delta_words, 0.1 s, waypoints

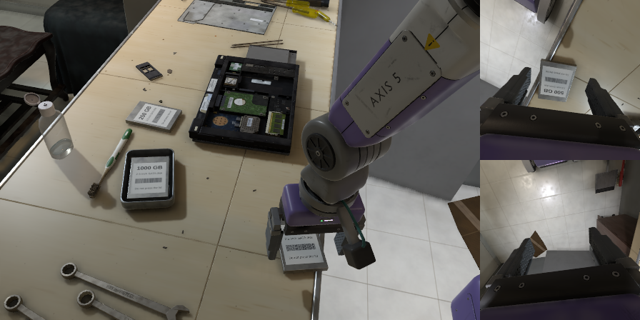R 574 297 512, 0 100 0, -98 0 21, 94. L 123 498 321, -1 100 6, -99 0 -10, 94. Camera 553, 4 71 70, 100 -5 0

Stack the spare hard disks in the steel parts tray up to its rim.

R right 0 L right 5 down 8 near 3 tipnear 1
